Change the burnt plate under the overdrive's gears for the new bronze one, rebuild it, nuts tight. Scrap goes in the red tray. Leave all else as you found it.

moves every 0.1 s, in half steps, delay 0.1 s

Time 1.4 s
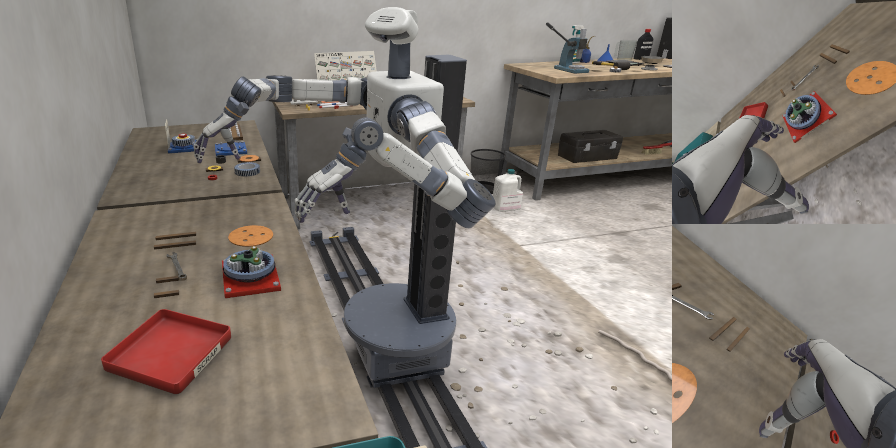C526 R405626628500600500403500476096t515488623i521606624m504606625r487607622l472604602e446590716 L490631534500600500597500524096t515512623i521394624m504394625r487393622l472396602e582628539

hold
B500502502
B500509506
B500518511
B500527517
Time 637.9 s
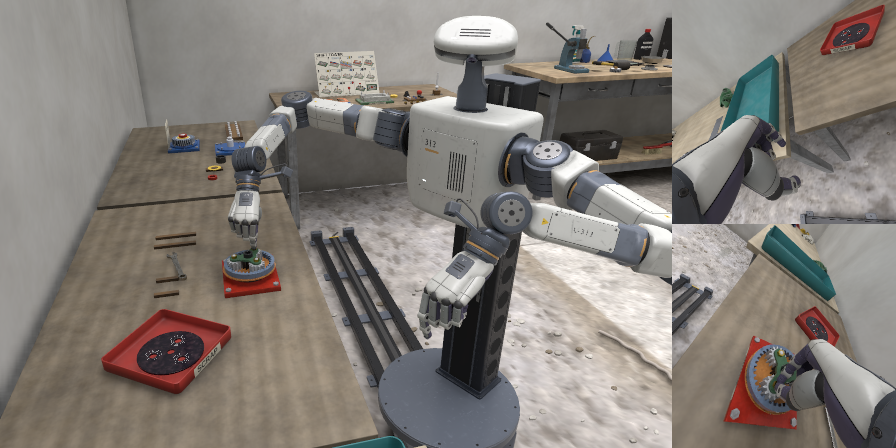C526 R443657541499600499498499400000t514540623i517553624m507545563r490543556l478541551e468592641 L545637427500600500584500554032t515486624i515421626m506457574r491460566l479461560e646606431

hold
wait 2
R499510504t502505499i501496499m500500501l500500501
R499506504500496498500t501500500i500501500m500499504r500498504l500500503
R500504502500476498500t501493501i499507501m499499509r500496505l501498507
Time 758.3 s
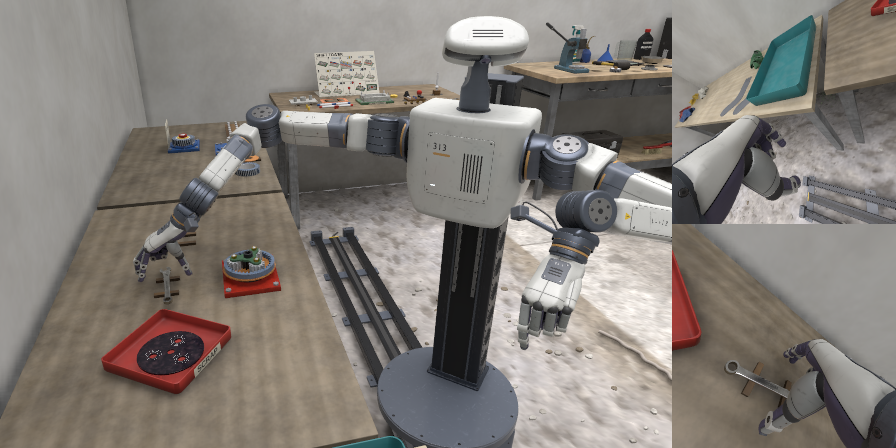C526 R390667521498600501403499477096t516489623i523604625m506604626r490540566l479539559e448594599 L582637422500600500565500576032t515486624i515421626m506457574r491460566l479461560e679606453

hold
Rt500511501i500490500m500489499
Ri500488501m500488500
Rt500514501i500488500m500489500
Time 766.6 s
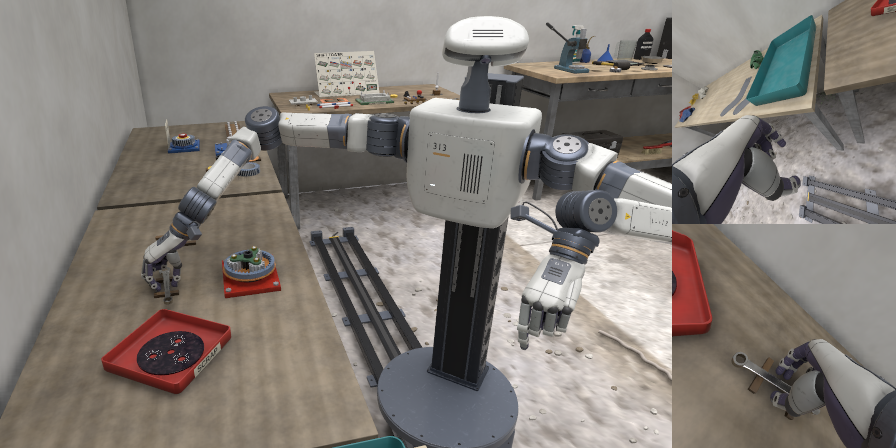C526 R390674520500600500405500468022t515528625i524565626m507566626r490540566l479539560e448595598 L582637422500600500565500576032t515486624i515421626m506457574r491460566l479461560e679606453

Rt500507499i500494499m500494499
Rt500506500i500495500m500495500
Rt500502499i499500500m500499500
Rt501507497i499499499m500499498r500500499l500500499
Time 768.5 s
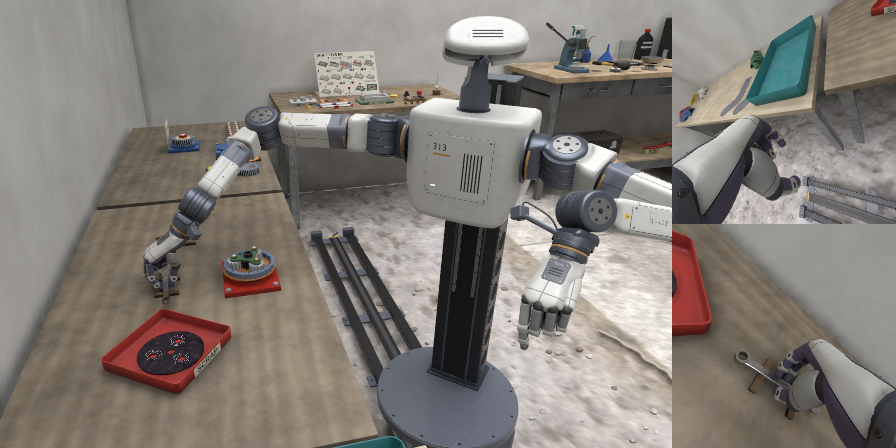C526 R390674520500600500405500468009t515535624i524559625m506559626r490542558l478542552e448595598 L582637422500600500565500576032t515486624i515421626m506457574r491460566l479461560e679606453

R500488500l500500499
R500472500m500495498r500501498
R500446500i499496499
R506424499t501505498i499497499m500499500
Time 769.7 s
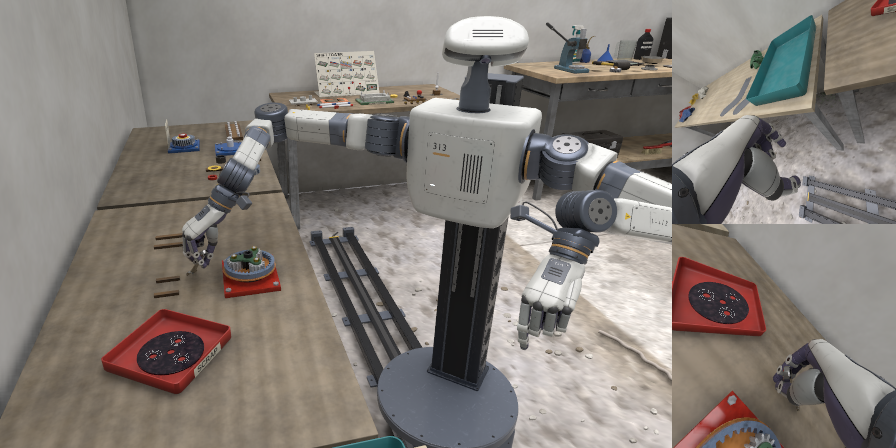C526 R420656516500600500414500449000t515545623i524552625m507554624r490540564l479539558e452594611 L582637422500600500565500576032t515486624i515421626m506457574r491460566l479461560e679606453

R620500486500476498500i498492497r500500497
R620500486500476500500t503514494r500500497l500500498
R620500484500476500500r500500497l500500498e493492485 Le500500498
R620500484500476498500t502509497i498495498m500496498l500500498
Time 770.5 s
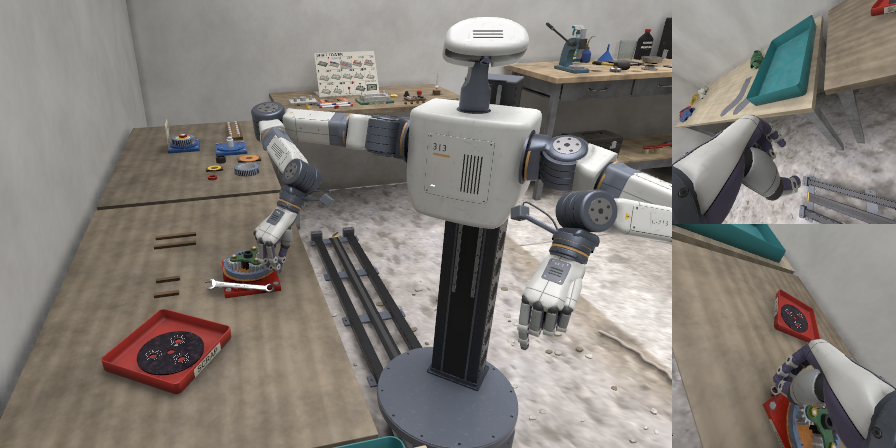C526 R465656510500600500433500425000t514545623i523552625m506553624r491541557l479540552e450593606 L582637422500600500565500576032t515486624i515421626m506457574r491460566l479461560e679606453

R508512499500498498500t503515494i498492497
Rm500494497r499501499l500501499
Rr500501499l500501499
R500500500t502509496i498494498m500496498r500501498l500501499
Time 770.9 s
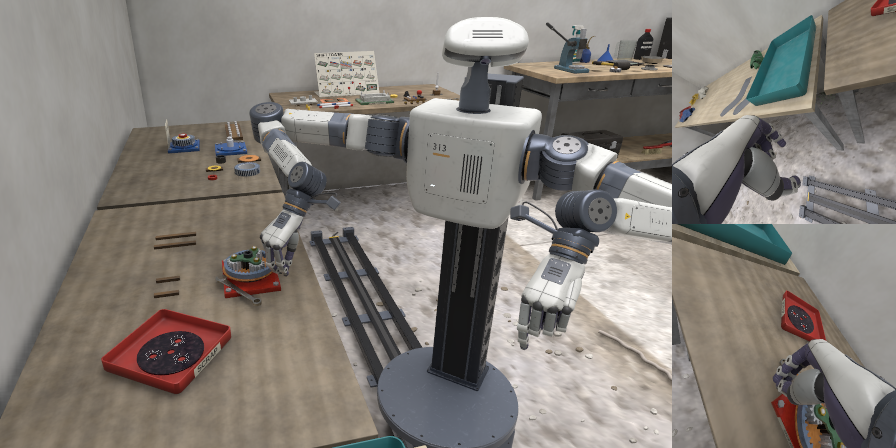C526 R467658510500600500435500424000t515546623i524551625m506553624r490541557l478541551e450593604 L582637422500600500565500576032t515486624i515421626m506457574r491460566l479461560e679606453

R498500500502500498500t501506498i499496499m500498499
R485502495507502495500t500499499i500501499m500502500r500499502l500499501
R465502490514502488500t500490500i502510501m500508501r500499504l501499503 L498500500
R438506481526504478500t500485501i501513501m500510501r500499509l501498508
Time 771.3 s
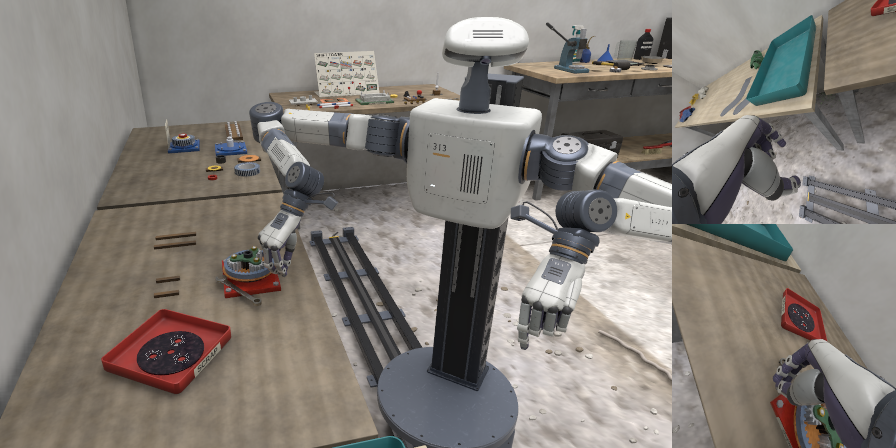C526 R465658510503600503434504425000t515544623i524553625m506554624r490541557l478541551e449593604 L582637422500600500565500576032t515486624i515421626m506457574r491460566l479461560e679606453

R417506476536506470500i500510500m500509501r500499506l500498505
R409510474538506466500l500499502
R415512477534504467500i499500499m500501500r500500502l500500502
R431520488524504476500r500500502
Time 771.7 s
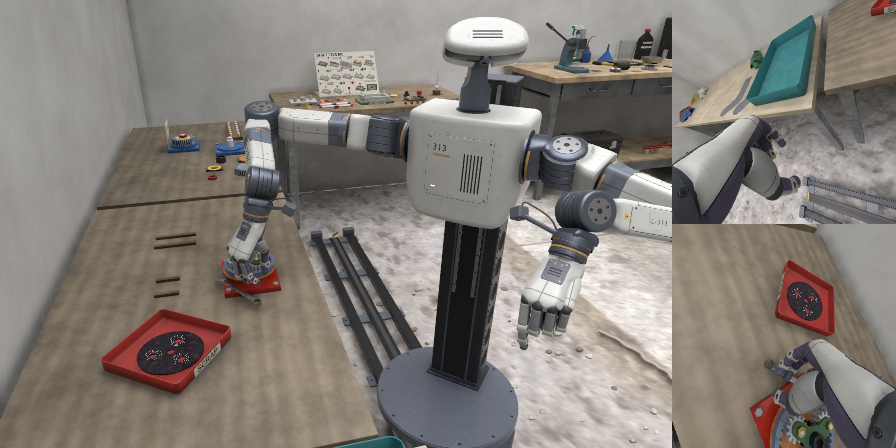C526 R450659506523594525436534432019t514530624i524564625m506564625r490540563l478539557e447590595 L582637422500600500565500576032t515486624i515421626m506457574r491460566l479461560e679606453

R449528499512502488500r500500502
R466530508505502497500l501500501
R478526508r500500501
R487514504
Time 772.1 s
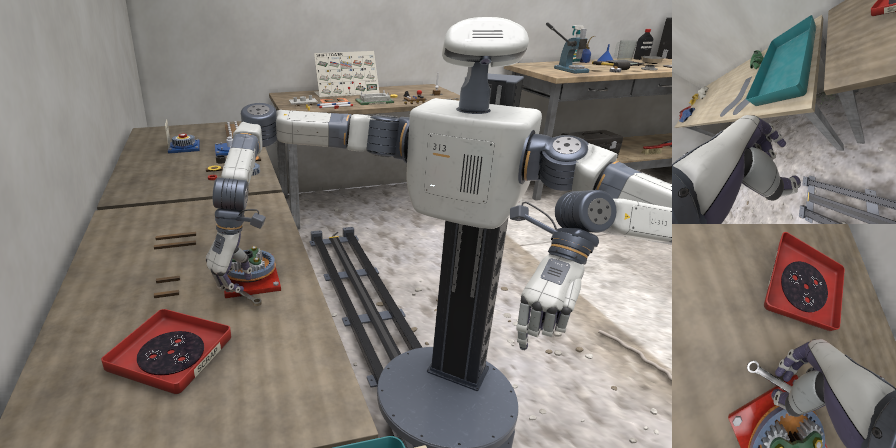C526 R441664506532589533438546436019t515530624i524563625m506564625r490540566l479539559e446590587 L582637422500600500565500576032t515486624i515421626m506457574r491460566l479461560e679606453

hold
hold
hold
hold
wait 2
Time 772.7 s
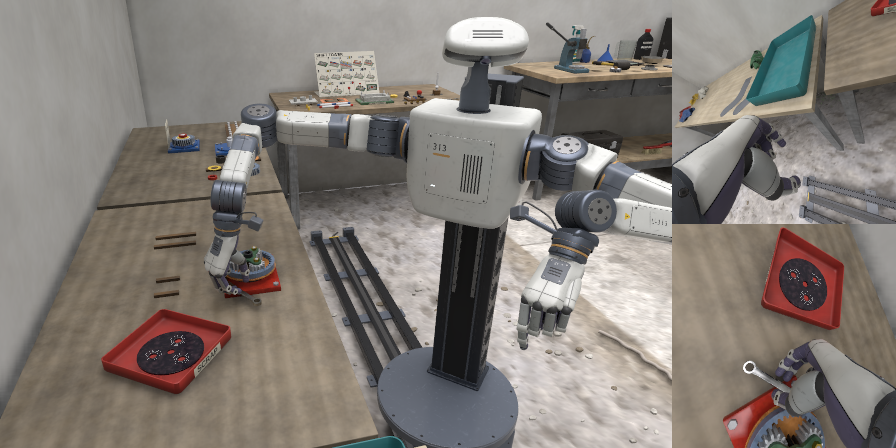C526 R440665507531589533438545436019t515530624i524563625m506564625r490540566l479539559e446590587 L582637422500600500565500576032t515486624i515421626m506457574r491460566l479461560e679606453

R500510500
R500520502
R500528502
R500526500e499500492
R502522502
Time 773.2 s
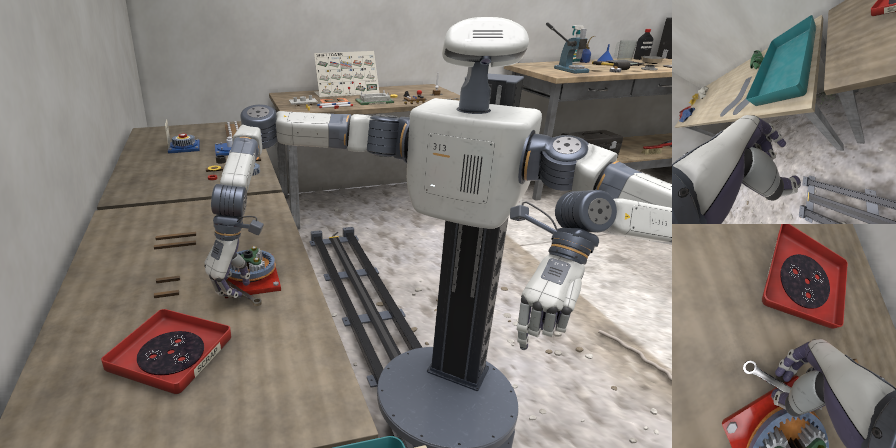C526 R440669507531589533438545436019t515530624i524563625m506564625r490540566l479539559e446591587 L582637422500600500565500576032t515486624i515421626m506457574r491460566l479461560e679606453

R504516503
hold
hold
hold
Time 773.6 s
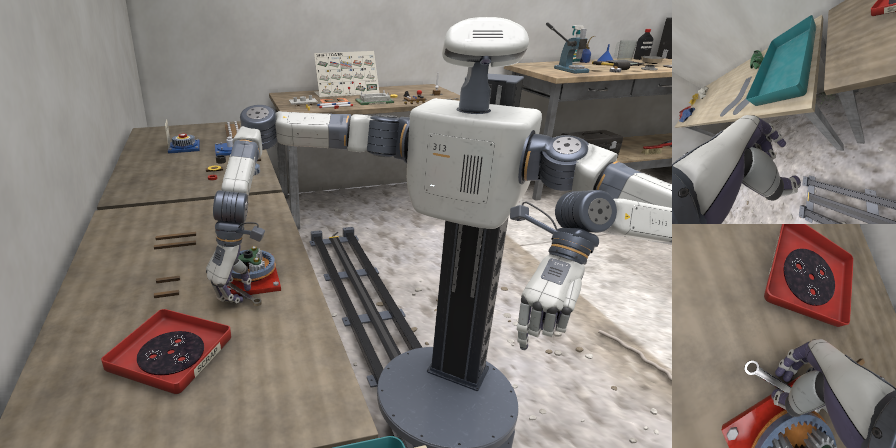C526 R440672507531589533438545436019t515530624i524563625m506564625r490540566l479539559e446591586 L582637422500600500565500576032t515486624i515421626m506457574r491460566l479461560e679606453

Rt500505500i500496500m500495500
hold
Rt500505500i500496500m500495500
Rt500504500i500496500m500495500
Rt501500500i500496500m500499500
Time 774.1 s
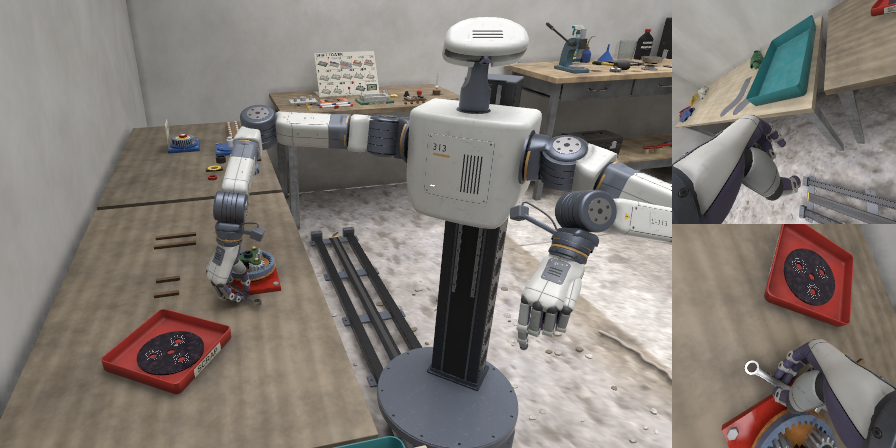C526 R440672507531589533438545436010t515534624i524559625m506559626r490540566l479539559e446591586 L582637422500600500565500576032t515486624i515421626m506457574r491460566l479461560e679606453

R500498502t500499500i500495500
Rt501505499i500499500m500497499
R502496500t501511497i499499499m500495498r500500497l500500498
Rt501511497i499499499m500495498
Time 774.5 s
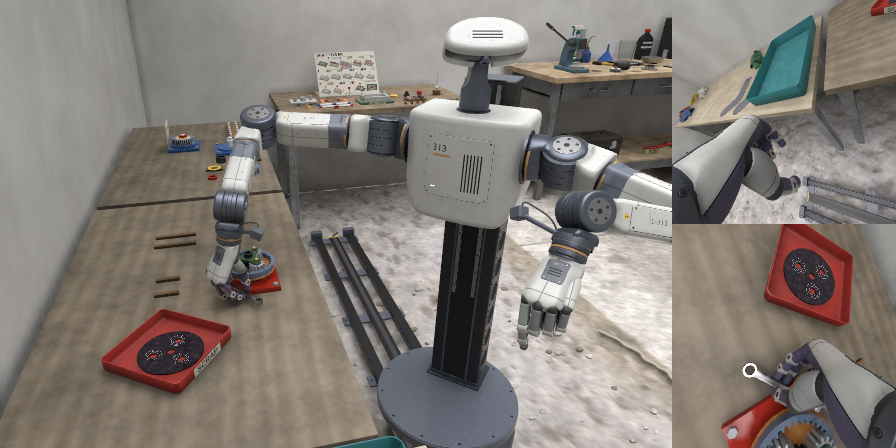C526 R440672507531589533438545436008t515533625i524556626m506558626r490540566l479539559e446591587 L582637422500600500565500576032t515486624i515421626m506457574r491460566l479461560e679606453

R500498500t500507498i499498499r500500497l500500497
Rt500504499i500497499m499496498r500500497
Rr500500497l500500498
R500500500r500500497l500501498
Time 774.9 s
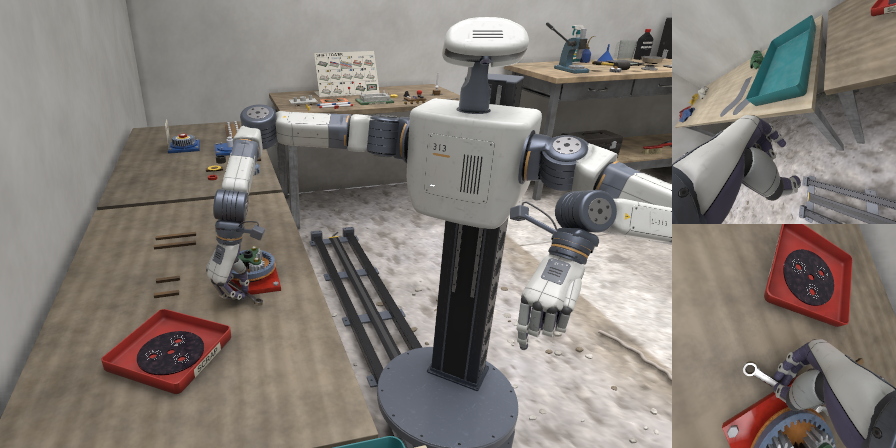C526 R440671507531589533438545436002t515539623i523556625m506556625r490540562l479539556e446591587 L582637422500600500565500576032t515486624i515421626m506457574r491460566l479461560e679606453

Rr500501498l500501498
hold
hold
Rm500497499r500501499
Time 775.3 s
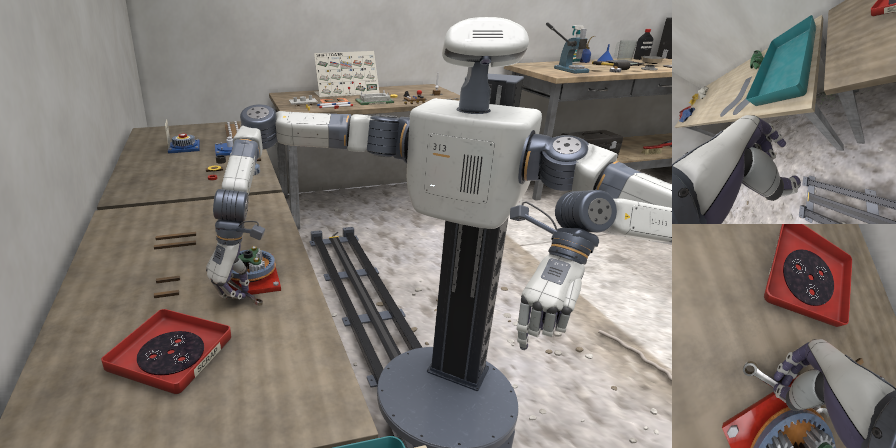C526 R440671507531589533438545436001t515539624i524555625m506555625r490541559l478540554e446591587 L582637422500600500565500576032t515486624i515421626m506457574r491460566l479461560e679606453

hold
hold
Rt499502500i500499500m500499500
Rt500501500i500501500m500500499
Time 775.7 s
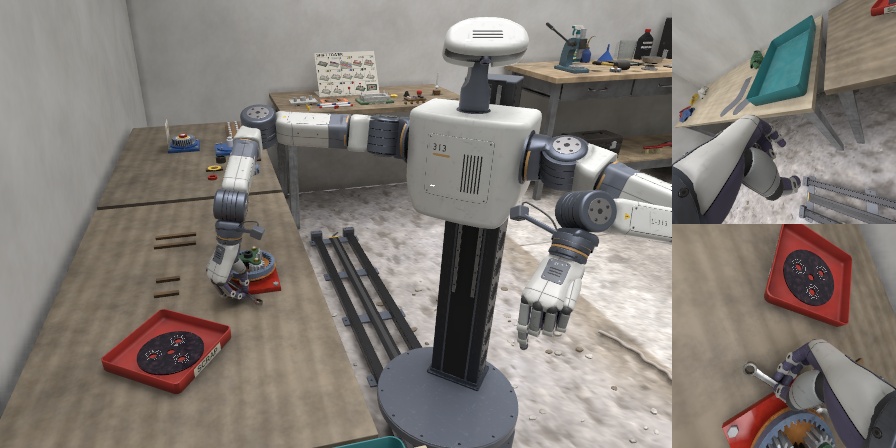C526 R440671507531589533438545436001t515539624i524555625m506555625r490542559l479540554e446591587 L582637422500600500565500576032t515486624i515421626m506457574r491460566l479461560e679606453

Rt500498500i500502500m500502500
Rt500496500i500504500m500504500
Rt500493500i500506500m500507500r500500502l500500502
Rt500494500r500500503l500499503
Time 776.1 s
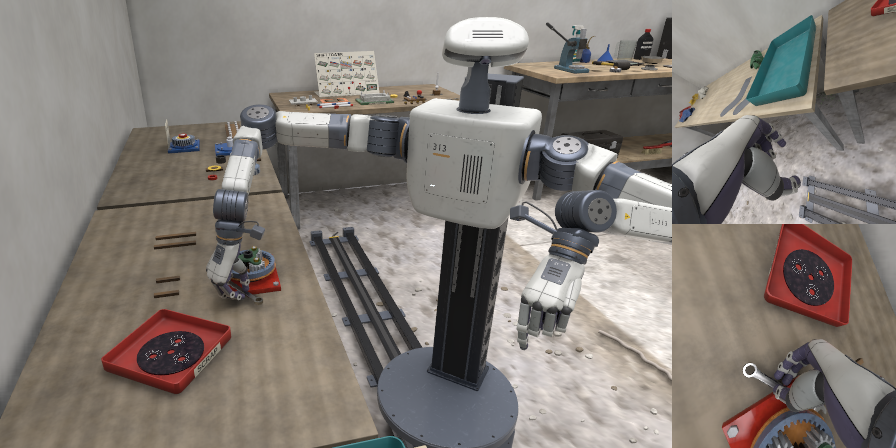C526 R440671507531589533438545436007t515536624i524558625m506558625r490542559l478540554e446591587 L582637422500600500565500576032t515486624i515421626m506457574r491460566l479461560e679606453

Rr500500504l501498503
Ri500502500l501499503
Ri500501501l500500502
Rr499500502l500500502
hold
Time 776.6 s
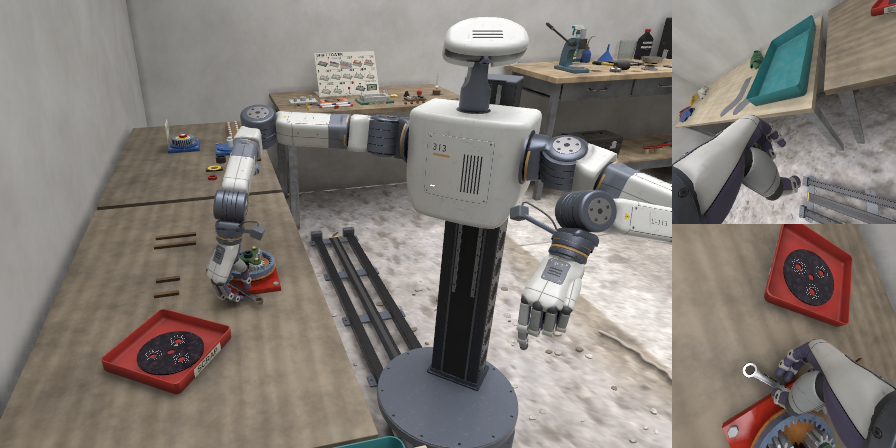C526 R440671507531589533438545436017t515531624i524563625m506563625r490542563l479539558e446591587 L582637422500600500565500576032t515486624i515421626m506457574r491460566l479461560e679606453

hold
R502500500r500499501
R504502501495498503500
R504502501493498505500
R506502503493498507500r500500501
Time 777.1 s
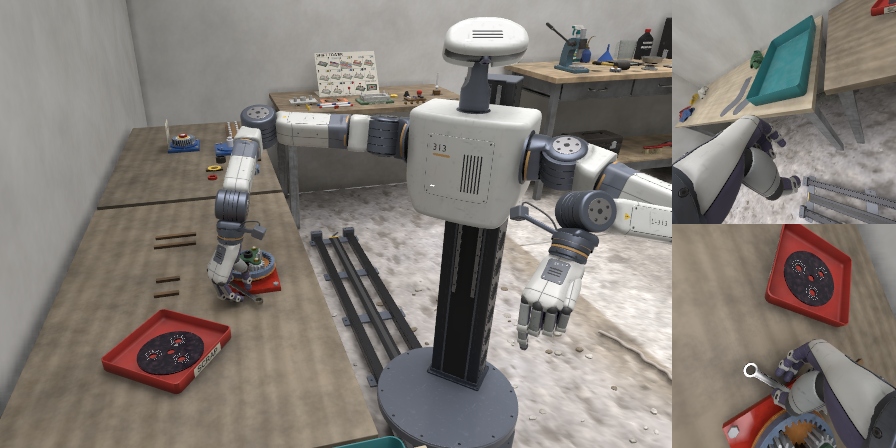C526 R441671507530590531438543435017t515531624i524563626m506563625r490541565l479539559e446591587 L582637422500600500565500576032t515486624i515421626m506457574r491460566l479461560e679606453

R506502503493500507500
R506504501493500507500
R504502501493500505500
hold
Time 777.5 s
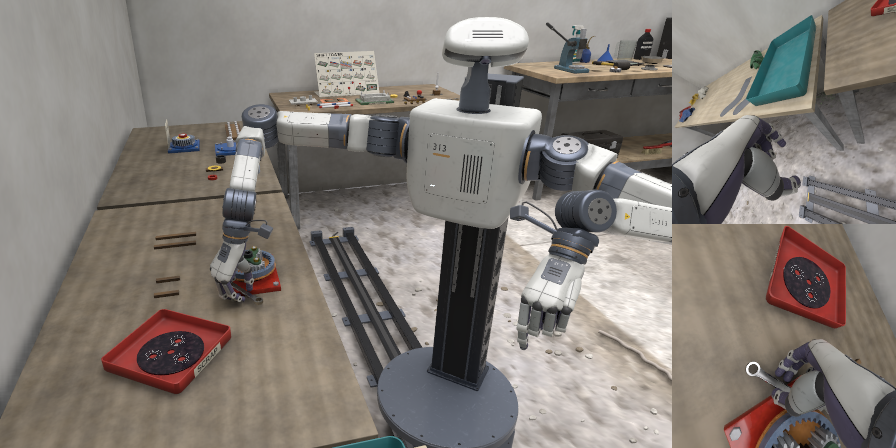C526 R442672507526593527436537433017t515531624i524563626m506563625r490541566l479539559e446592590 L582637422500600500565500576032t515486624i515421626m506457574r491460566l479461560e679606453

hold
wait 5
R500502500
hold
R502504502
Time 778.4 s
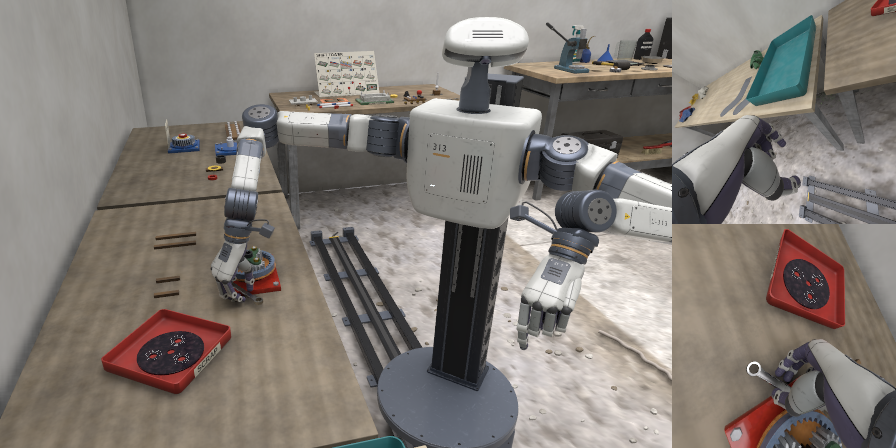C526 R442672508525593526436536432017t515531624i524563626m506563625r490541566l479539559e446592591 L582637422500600500565500576032t515486624i515421626m506457574r491460566l479461560e679606453

hold
R502502502
Rt500499501
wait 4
Rt500506500i500494500m500496501
hold
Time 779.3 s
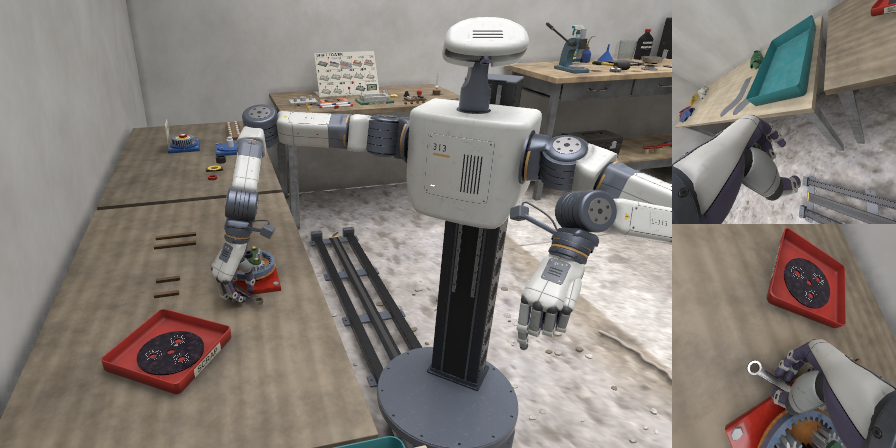C526 R442672508525593526436536432018t515530625i524563626m506563625r490541566l479539559e446592591 L582637422500600500565500576032t515486624i515421626m506457574r491460566l479461560e679606453

Rt500507499i500493499m500496500
Rt500509499i500493500m500494500
Rt500504499i500498500
Rt500505499i499497499m500499500
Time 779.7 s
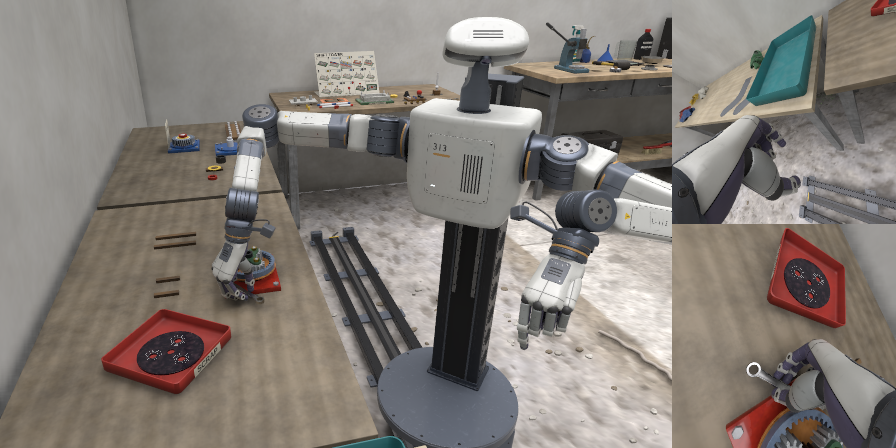C526 R442672508525593526436536432010t515532626i524557626m506558626r490541566l479539559e446592591 L582637422500600500565500576032t515486624i515421626m506457574r491460566l479461560e679606453

Rt501510497i499496498m500499498r500500499
Rt501515496i499494498m500497498r500500497l500500498
Rt501514496i499495498m500497498l501500497
Rm500497499r500500497
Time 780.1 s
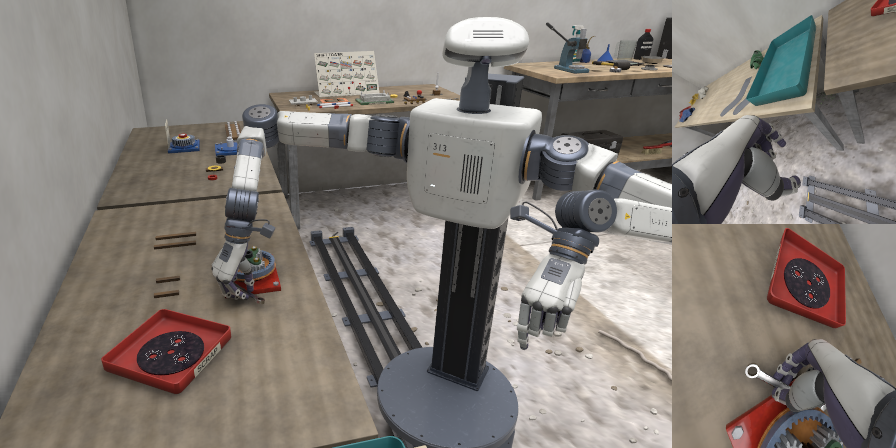C526 R442672508525593526436536432006t515534625i524554626m506556625r490541565l479539559e446592591 L582637422500600500565500576032t515486624i515421626m506457574r491460566l479461560e679606453

Ri499497499r500500497l501501497
Rm500498499
Rr500500497l500501498
Rr500501497l500500498
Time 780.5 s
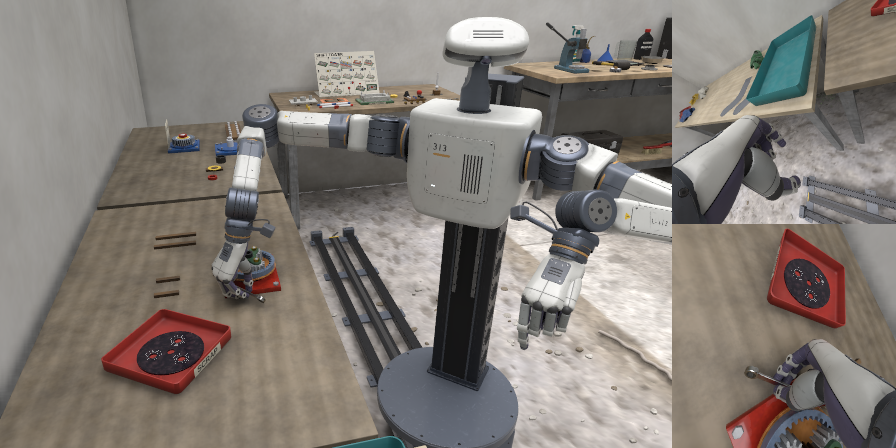C526 R442672508525593526436536432001t514537624i523552625m506554624r490540561l479540555e446592591 L582637422500600500565500576032t515486624i515421626m506457574r491460566l479461560e679606453

Rm500498499l500500498
Rr500501497l500501498
hold
hold
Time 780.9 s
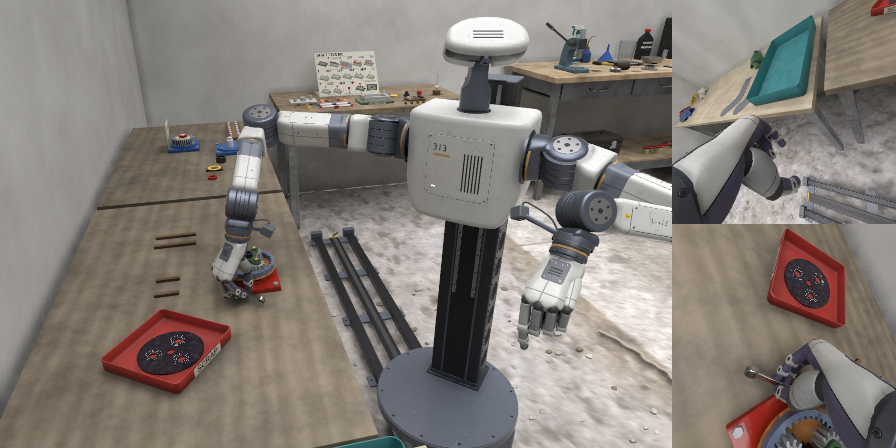C526 R442672508525593526436536432001t514537624i523552625m506554624r490541558l479540552e446592591 L582637422500600500565500576032t515486624i515421626m506457574r491460566l479461560e679606453

R498502502r500501499l500501499
hold
hold
R500502500
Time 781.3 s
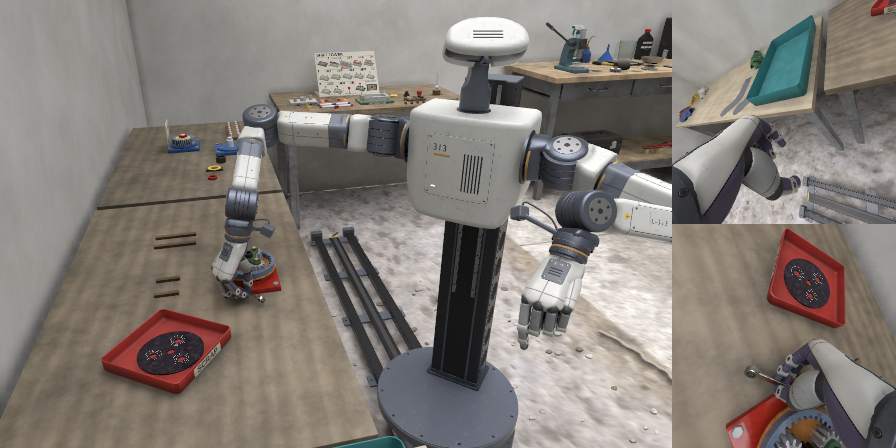C526 R442672508525593526436536432001t515537624i523552625m506554624r490542556l478542551e447592592 L582637422500600500565500576032t515486624i515421626m506457574r491460566l479461560e679606453

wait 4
Rt502513496i500496499m500495498
R498500500t502514495m499494497
R498496498i499495498r500501499
R497492495500500502500m499494497
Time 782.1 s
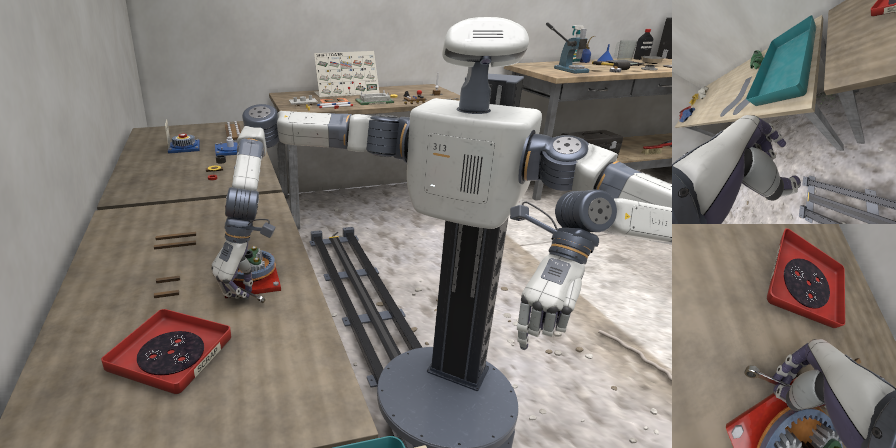C526 R442672508525593526436536432000t515538624i524552625m506554624r490542556l478542551e447592592 L582637422500600500565500576032t515486624i515421626m506457574r491460566l479461560e679606453

R497486493495500505500
R497482493490502509500
R495482493486502512500
R495482493485504516500
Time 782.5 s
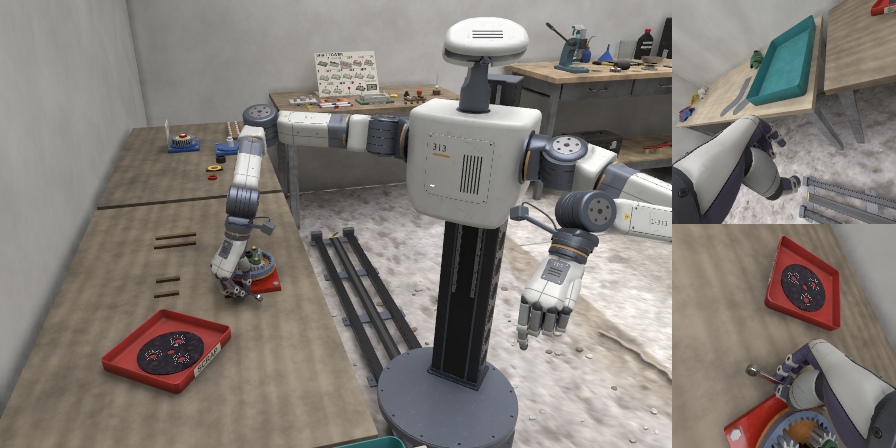C526 R441670507522595523435532431000t515538624i524553625m505554624r490543556l478542551e447592593 L582637422500600500565500576032t515486624i515421626m506457574r491460566l479461560e679606453

R495484493485504518500
R497486493485502516500
hold
R498498500
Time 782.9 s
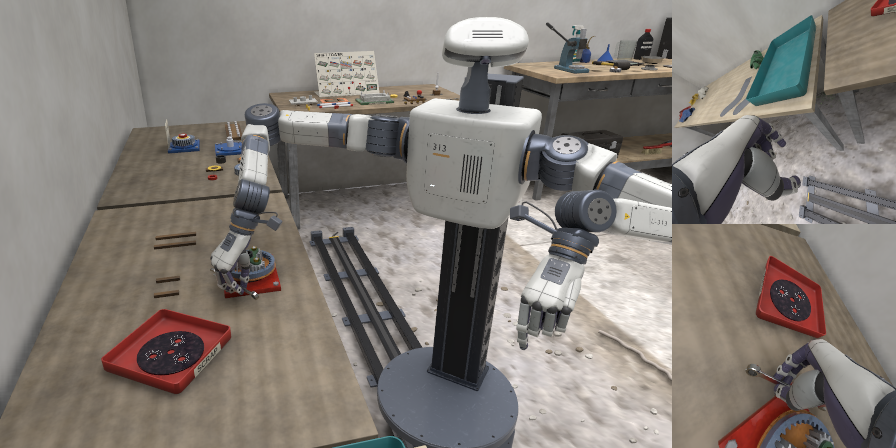C526 R440667505512598513431518430000t515538624i524553625m505554624r490543556l478542551e448592597 L582637422500600500565500576032t515486624i515421626m506457574r491460566l479461560e679606453

hold
hold
hold
hold
